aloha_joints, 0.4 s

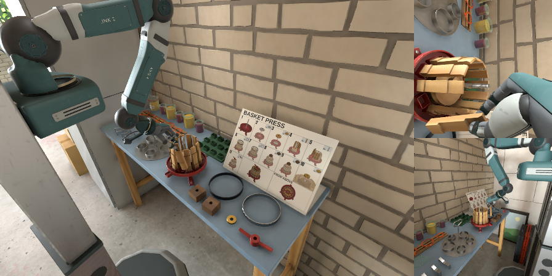R joints 16 76 140 -85 -52, 355 -100 1029, 21 -55 -81, 92 40 -3, 0, tips 15 35 124, 16 55 126, 6 43 72. Torso joints 988. Base. Camera -130 -664 1535, 65 53 -55, 59 -80 -7
[0.273, 1.326, 2.452, -1.481, -0.908, 0.00, 0.015, 0.035, 0.124, 0.016, 0.055, 0.126, 0.006, 0.043, 0.072, 0.988, 0.000, 0.000, 0.000]

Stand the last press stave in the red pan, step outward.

[0.245, 1.439, 2.398, -1.600, -0.931, 0.01, 0.015, 0.038, 0.124, 0.016, 0.053, 0.125, 0.006, 0.044, 0.072, 0.988, 0.000, 0.000, 0.000]
